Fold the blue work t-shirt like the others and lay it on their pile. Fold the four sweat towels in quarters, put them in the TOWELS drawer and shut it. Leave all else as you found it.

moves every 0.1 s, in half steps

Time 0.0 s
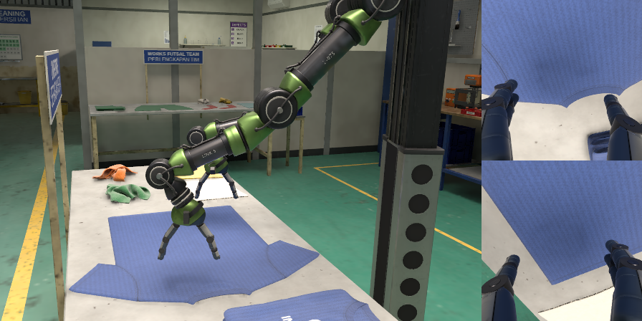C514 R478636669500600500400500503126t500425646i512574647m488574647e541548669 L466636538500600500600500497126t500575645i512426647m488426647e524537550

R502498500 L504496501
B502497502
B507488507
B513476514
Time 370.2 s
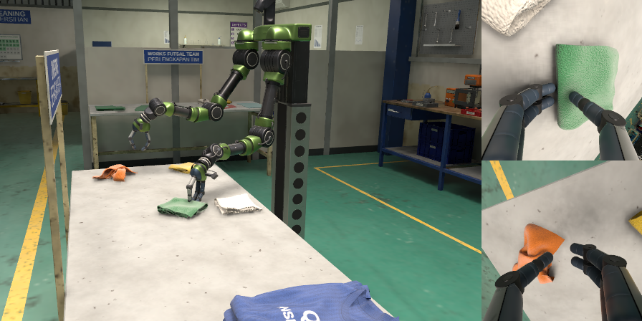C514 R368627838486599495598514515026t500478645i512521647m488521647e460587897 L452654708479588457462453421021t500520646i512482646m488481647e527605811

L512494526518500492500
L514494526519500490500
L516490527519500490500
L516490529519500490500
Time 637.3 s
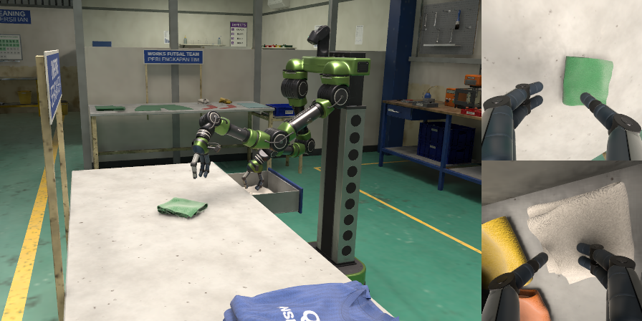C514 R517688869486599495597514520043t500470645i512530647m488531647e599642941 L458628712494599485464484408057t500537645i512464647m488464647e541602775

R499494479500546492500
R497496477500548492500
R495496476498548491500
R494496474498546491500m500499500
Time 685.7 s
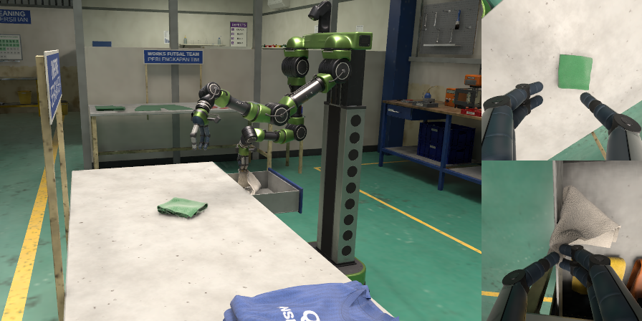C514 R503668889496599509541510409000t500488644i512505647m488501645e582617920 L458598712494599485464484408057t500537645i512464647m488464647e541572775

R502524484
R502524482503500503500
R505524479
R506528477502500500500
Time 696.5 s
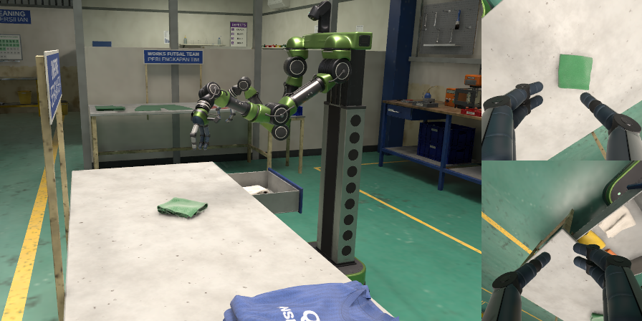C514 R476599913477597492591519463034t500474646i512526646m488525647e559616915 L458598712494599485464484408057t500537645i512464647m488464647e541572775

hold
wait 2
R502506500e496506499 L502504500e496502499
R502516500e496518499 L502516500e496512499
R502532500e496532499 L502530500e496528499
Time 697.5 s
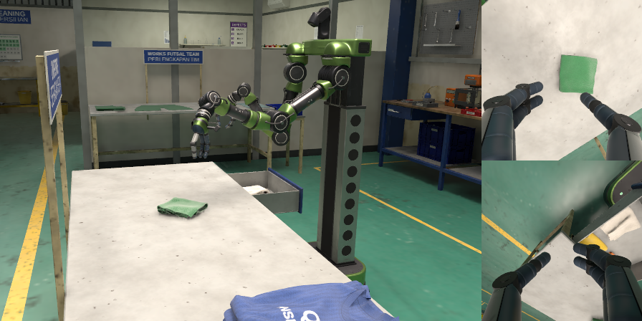C514 R476609913477597492591519463034t500474646i512526646m488525647e560625915 L458608712494599485464484408057t500537645i512464647m488464647e541581775

R501552502e500550500 L501550502e496546499
R501550502e498550500 L502550500e496546499
R502552500e500550500 L502550500e498546500
R502550500e498550500 L504548501e496546499
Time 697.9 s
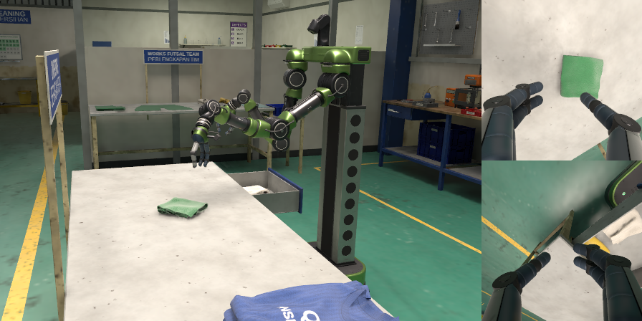C514 R476618913477597492591519463034t500474646i512526646m488525647e560634915 L458617712494599485464484408057t500537645i512464647m488464647e541590775

R502550500e498550500 L504548501e498546500
R502546500e494550499 L504544501e496544499
R502548500e496550499 L502548500e496546499
R502548500e496550499 L502546500e496546499
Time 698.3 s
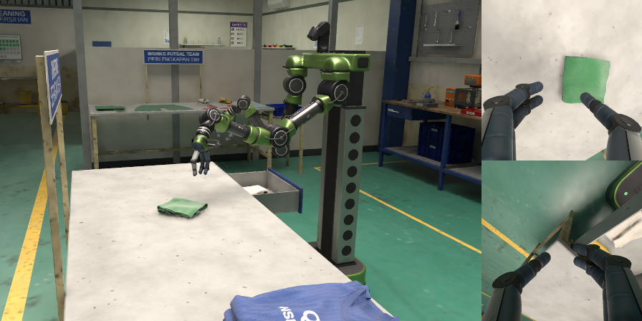C514 R476627913477597492591519463034t500474646i512526646m488525647e560642915 L458626712494599485464484408057t500537645i512464647m488464647e541599775

R502548500e496550499 L501548502e496546499
R502548500e498550500 L501548502e496546499
R502548500e496550499 L501548502e496546499
R502546500e494550499 L502544500e496544499
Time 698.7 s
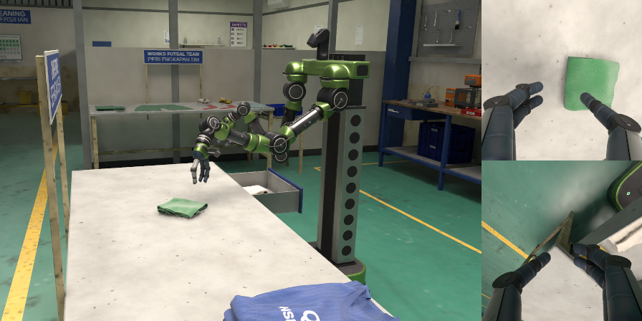C514 R476635913477597492591519463034t500474646i512526646m488525647e560651915 L458635712494599485464484408057t500537645i512464647m488464647e541607775

R502536500e484548498 L502536500e495542497
R501522502e486534499 L502522500e495528497
hold
hold
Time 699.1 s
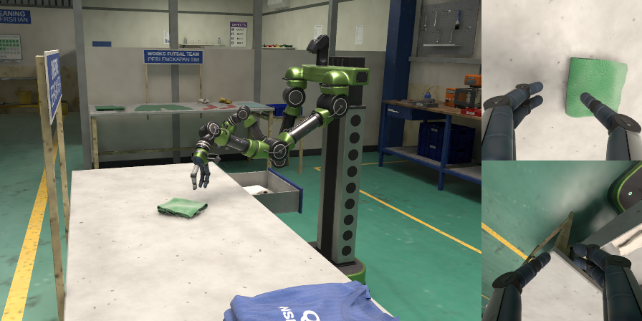C514 R476640913477597492591519463034t500474646i512526646m488525647e558657915 L458640712494599485464484408057t500537645i512464647m488464647e541613775

hold
hold
hold
L499502496500498500500
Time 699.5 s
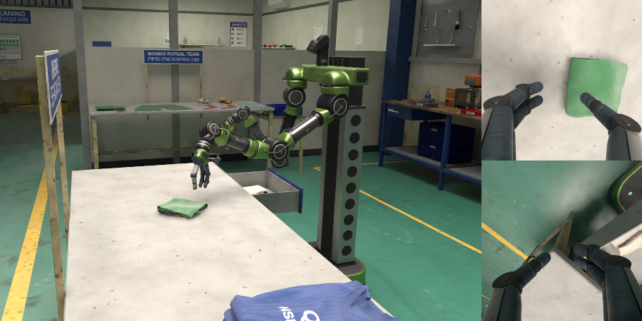C514 R476640913477597492591519463034t500474646i512526646m488525647e558657915 L458640712494599485464484408057t500537645i512464647m488464647e541613775

R502500500 L494504490
L488506483
L482510479
L479512475500498500500
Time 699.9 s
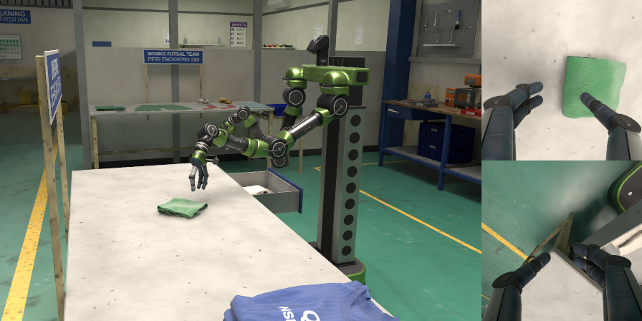C514 R476640913477597492591519463034t500474646i512526646m488525647e558657915 L456641710494599485465484408057t500537645i512464647m488464647e540610773

L478516472
L479518475
L483522477498498501500
L486522482
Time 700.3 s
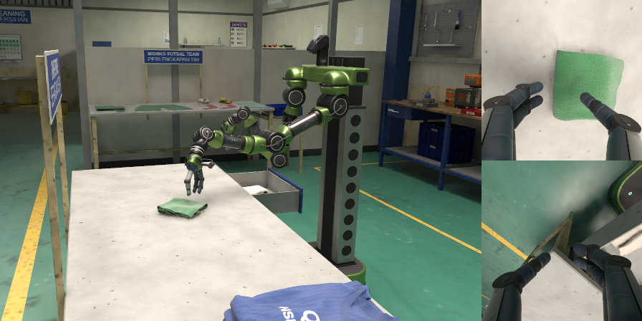C514 R476641913477597492591519463034t500474646i512526646m488525647e558657915 L452644705495599485466485407057t500537645i512464647m488464647e537602771

L489522485498498501500
L492524490
L496526493
L499528494
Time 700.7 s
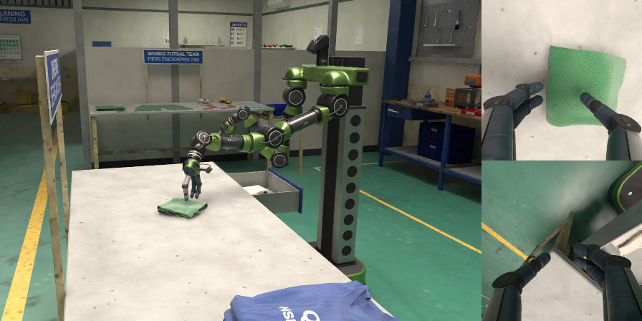C514 R476641913477597492591519463034t500474646i512526646m488525647e558657915 L450649703495599484467484407057t500537645i512464647m488464647e535596769

L501530496
L501528496
L502526499
L504522501
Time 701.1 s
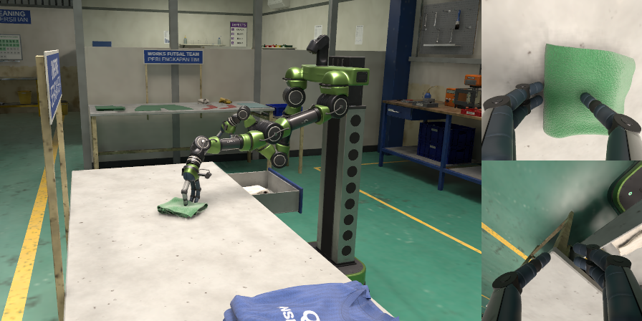C514 R476640913477597492591519463034t500474646i512526646m488525647e558657915 L449654702495599484467484407057t500537645i512464647m488464647e534591768

L505516503
L507510504
L507508504
Lt500500501
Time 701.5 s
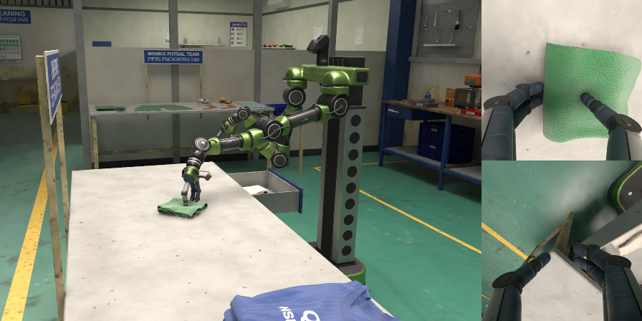C514 R476640913477597492591519463034t500474646i512526646m488525647e558657915 L449656702494599484467483407056t500537645i512465646m488465646e533589768

hold
hold
L506508499t500495500i500505500m500505500e497480497
Le495466495
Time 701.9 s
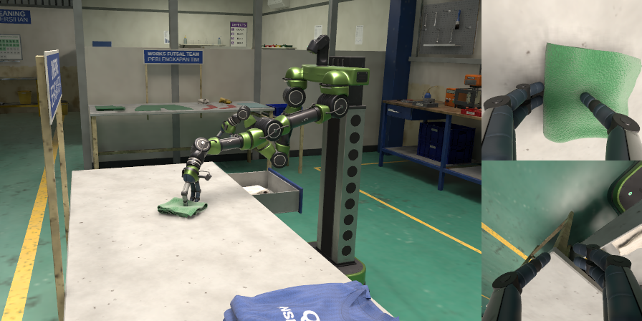C514 R476641913477597492591519463034t500474646i512526646m488525647e558657915 L449656702494599484467483407054t500536646i512466646m488466646e533588768

Lt500495499
L506506499t500495499i500504500m500505500
Lt500495500i500504501
Li500504500m500504500
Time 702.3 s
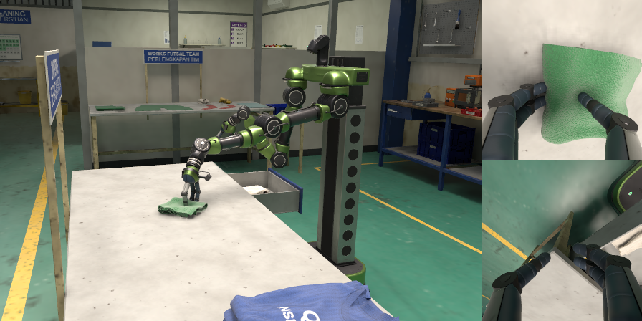C514 R476641913477597492591519463034t500474646i512526646m488525647e558657915 L449656701494599484467483407045t500533645i512471646m488471646e532584767

Lt500495500i500504500m500504500
Lt500495500i500505500m500504500
Lt500495500m500504500
Lt500499500i500504500m500504500
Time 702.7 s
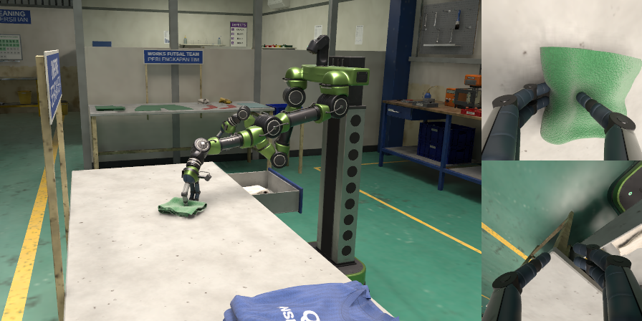C514 R476641913477597492591519463034t500474646i512526646m488525647e558657915 L449656701494598484467482407039t500531646i512475646m488475646e532585767

Li500505500m500504500
Lt500501500m500504500
Li500505500m500504500
Li500505500m500504500
Li500505500m500505500
L507504504i500505500
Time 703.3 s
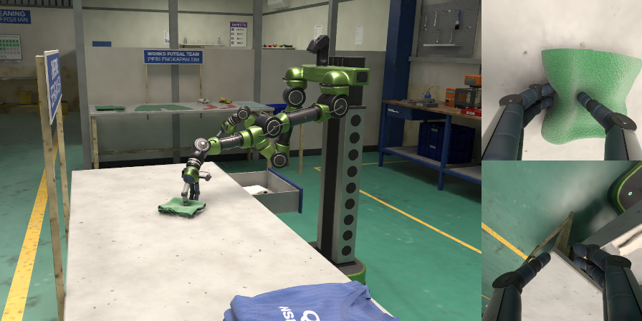C514 R476641913477597492591519463034t500474646i512526646m488525647e558657915 L449656701494598484467482407034t500532646i512482647m488481647e532585767

Li500505500m500505500
Li500505500m500505500
Li500505500m500505500
Li500505500m500505500
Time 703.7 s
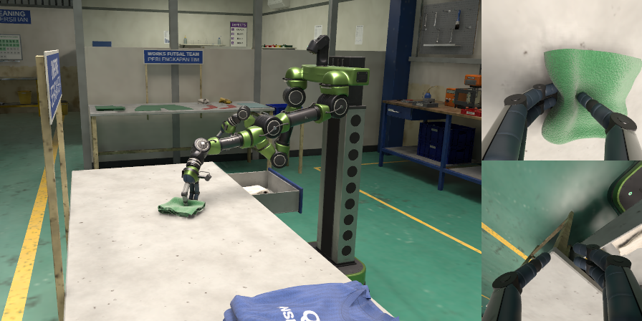C514 R476641913477597492591519463034t500474646i512526646m488525647e558657915 L449656701494598484467483407030t500532646i512487647m488485647e532585767

Li500505500m500505500
Li500506500m500505500
Li500506500m500505500
Li500506500m500506500
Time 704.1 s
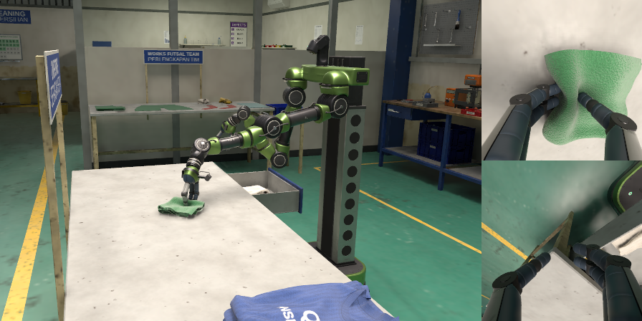C514 R476641913477597492591519463034t500474646i512526646m488525647e558657915 L449656701494598484467483407025t500533646i512492647m488490647e532585767

Li500507499m500506500
Li500507499m500506500
Li500506499m500507499
Lt500499500i500503499m500505499
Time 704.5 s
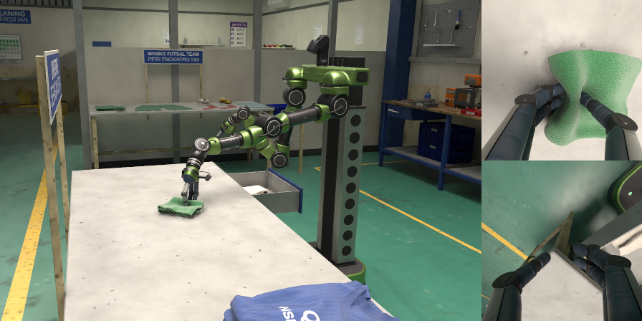C514 R476641913477597492591519463034t500474646i512526646m488525647e558657915 L449656701494598484467483407022t500534646i512496647m488495647e532585767

Lt500488497i500509495m500509495
Lt500477493i500516491m500515491
Lt500470490i500520489m500519489
Lt500474491
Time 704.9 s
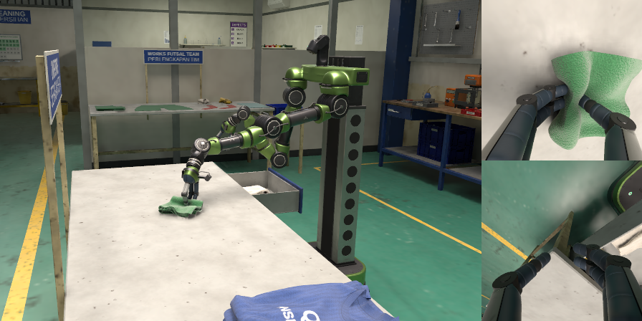C514 R476641913477597492591519463034t500474646i512526646m488525647e558657915 L449656701494598484467483407010t500528644i512501644m488501644e532585767

hold
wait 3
L507502504e507520504
Le507528504
L507502506e509528504
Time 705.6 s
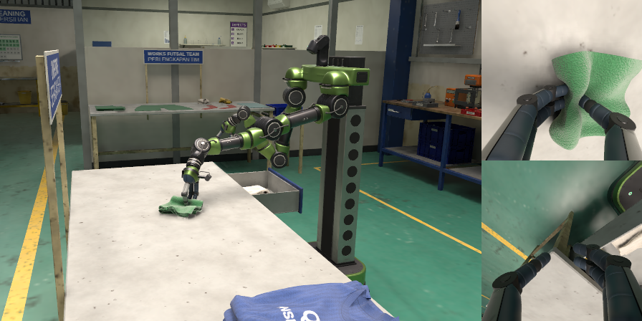C514 R476641913477597492591519463034t500474646i512526646m488525647e558658915 L449656701494598484467483407010t500528644i512502644m488501644e533587767

Le505514503
hold
L507500504
hold
L507500504
hold
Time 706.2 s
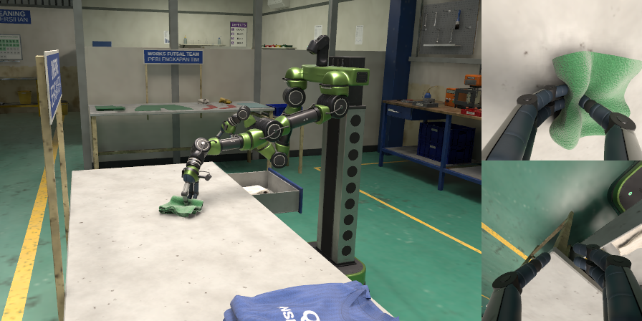C514 R476641913477597492591519463034t500474646i512526646m488525647e558658915 L449656701494599484467483407010t500528644i512502644m488501644e533589768

hold
Lm500515492
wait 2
L507496506
L507488506t500476492
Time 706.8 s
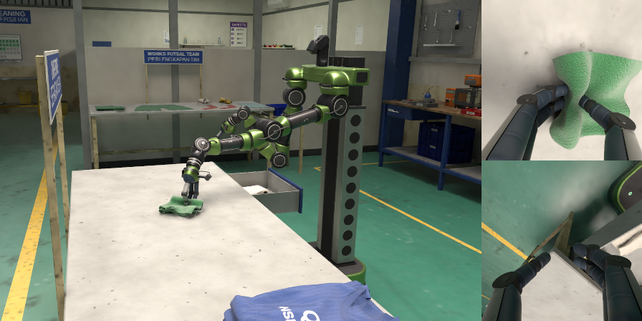C514 R476641913477597492591519463034t500474646i512526646m488525647e558658915 L449655701494599484467483407009t500528644i512502644m488501644e533590768

L508480508
L510474511i500516491
L511466515i500517491
L510460517
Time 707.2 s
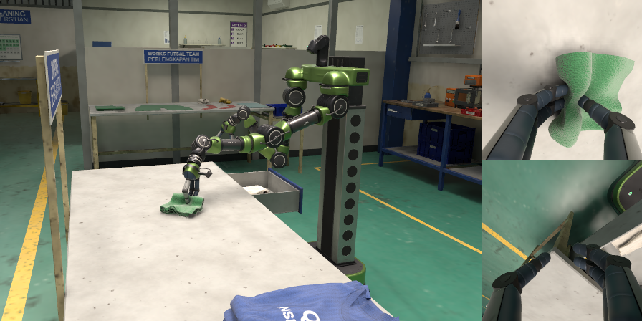C514 R476641913477597492591519463034t500474646i512526646m488525647e558658915 L450652702494599484467483407009t500527644i512502645m488501644e535597769

L510456519
L511454521m500516491
L510454525500502500500t500476491
L512452528
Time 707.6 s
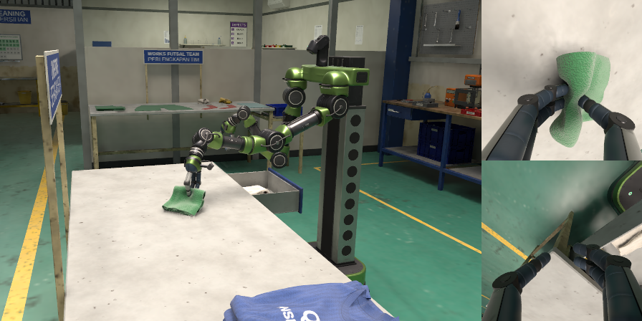C514 R476641913477597492591519463034t500474646i512526646m488525647e558658915 L451644706494599484467483407008t500527644i512502645m488501644e537603771

L511452529502504500500
L513450532502504500500
L514452536502506499500
L515454541
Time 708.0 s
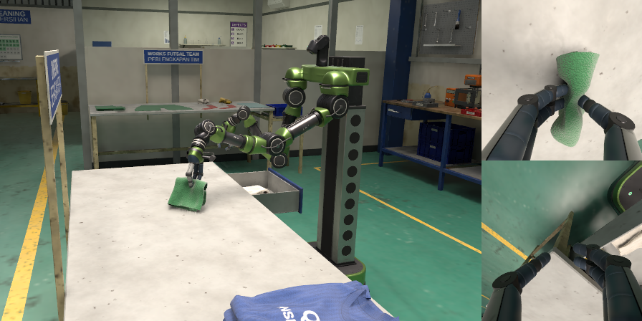C514 R476641913477597492591519463034t500474646i512526646m488525647e558658915 L453636711494599485464484408008t500527644i512502645m488501644e538607773

L515456543500506498500
L516460545500506500500
L518464545500508500500
L519466548502510500500
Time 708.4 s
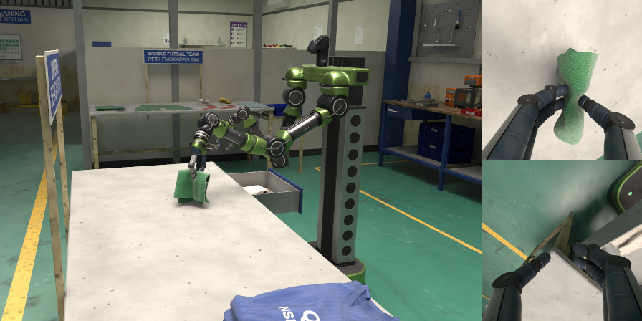C514 R476641913477597492591519463034t500474646i512526646m488525647e558658915 L455629718493599486461484409008t500527644i512502645m488502644e538611776

L523470551502512499500
L524470555502514499500
L527472558500514498500
L529472560500514498500
